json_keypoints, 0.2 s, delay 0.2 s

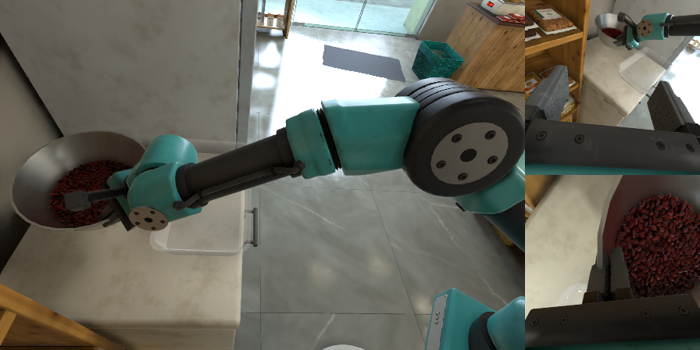R 826 118 182, 51 44 -74, 86 -24 45, 3. L 412 327 383, 93 -32 -16, -31 -95 8, 94. Camera 473 215 656, 29 -59 -76, -84 -54 10
{"right": {"points": [765.0, 65.1, 270.4, 816.1, 121.2, 176.7, 836.1, 115.5, 187.1]}, "left": {"points": [299.7, 366.0, 402.0, 393.6, 273.1, 387.3, 429.4, 380.9, 377.9]}}

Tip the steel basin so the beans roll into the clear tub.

{"right": {"points": [701.6, 17.2, 295.5, 748.6, 82.3, 205.8, 766.4, 76.8, 213.4]}, "left": {"points": [299.5, 365.7, 402.1, 393.5, 273.0, 387.4, 429.3, 380.8, 378.0]}}
